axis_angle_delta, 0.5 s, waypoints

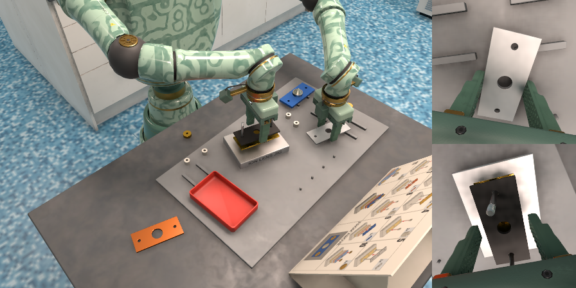R 512 16 962, 0 1 -100, -99 15 0, 61. L 585 218 902, 1 7 -100, 99 -15 0, 50. Base. Camera 1038 -434 1668, -57 35 -74, 54 84 -2

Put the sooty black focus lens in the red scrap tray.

right position: 0.0 0.0 -0.2; rotation: 0.49 -0.87 0.07 0.2; gripper: 4.3
left position: 0.0 0.0 0.0; gripper: 4.3
base: 0.0 0.0 0.0
